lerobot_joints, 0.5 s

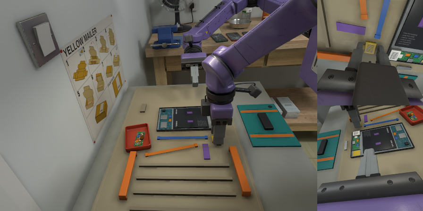R joints 123 54 40 103 15 -55 95, 494 -116 90, -2 89 -45, 100 2 0, 0. L joints 145 12 31 113 -23 -55 64, 442 105 35, 0 0 -100, 1 -100 0, 33. Torso joints 660. Base. Camera 522 568 449, 14 -82 -55, -99 -10 -10
{"right_j1.pos": 123.0, "right_j2.pos": 53.8, "right_j3.pos": 40.4, "right_j4.pos": 103.5, "right_j5.pos": 14.7, "right_j6.pos": -55.4, "right_j7.pos": 94.6, "right_grip.pos": 0, "left_j1.pos": 144.6, "left_j2.pos": 11.7, "left_j3.pos": 31.4, "left_j4.pos": 112.6, "left_j5.pos": -22.8, "left_j6.pos": -54.5, "left_j7.pos": 63.8, "left_grip.pos": 35, "t1.pos": 660.4, "forward.pos": 0.0, "left.pos": 0.0, "turn_left.pos": 0.0}

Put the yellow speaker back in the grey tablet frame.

{"right_j1.pos": 122.9, "right_j2.pos": 53.7, "right_j3.pos": 40.4, "right_j4.pos": 103.5, "right_j5.pos": 14.8, "right_j6.pos": -55.4, "right_j7.pos": 94.6, "right_grip.pos": 0, "left_j1.pos": 144.2, "left_j2.pos": 11.5, "left_j3.pos": 31.3, "left_j4.pos": 112.5, "left_j5.pos": -23.1, "left_j6.pos": -54.0, "left_j7.pos": 63.7, "left_grip.pos": 0, "t1.pos": 660.4, "forward.pos": 0.0, "left.pos": 0.0, "turn_left.pos": 0.0}
